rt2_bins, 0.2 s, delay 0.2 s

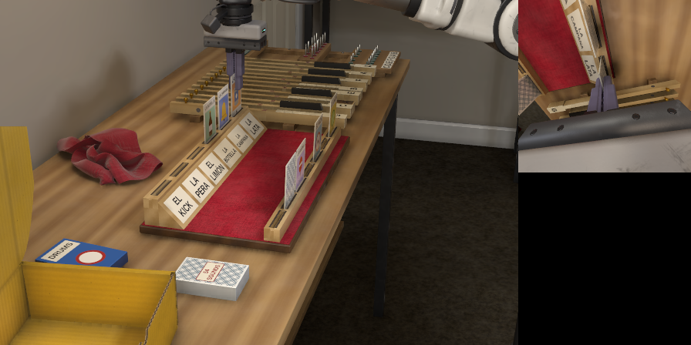R 695 -292 121, 1 -1 -100, 98 -18 1, 1. Camera 481 1185 571, 11 -91 -39, -99 -11 -1

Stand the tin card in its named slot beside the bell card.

0 128 128 127 128 128 128 255
